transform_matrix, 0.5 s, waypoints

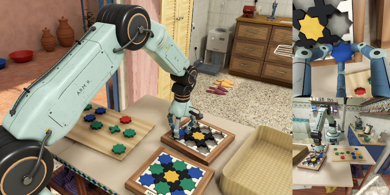R 550 -167 53, 1 0 -100, -56 83 0, 45, tips 0 -30 146, 27 15 146, -26 15 146. Base. Camera -229 -378 641, 80 37 -48, 42 -91 0
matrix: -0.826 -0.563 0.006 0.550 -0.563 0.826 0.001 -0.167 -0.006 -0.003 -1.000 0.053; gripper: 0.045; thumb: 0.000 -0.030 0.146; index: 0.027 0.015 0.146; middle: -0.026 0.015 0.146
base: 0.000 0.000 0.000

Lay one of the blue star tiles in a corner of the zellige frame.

matrix: -0.822 -0.570 0.006 0.549 -0.570 0.822 0.001 -0.168 -0.005 -0.002 -1.000 0.045; gripper: 0.030; thumb: 0.000 -0.027 0.145; index: 0.022 0.011 0.145; middle: -0.022 0.013 0.145
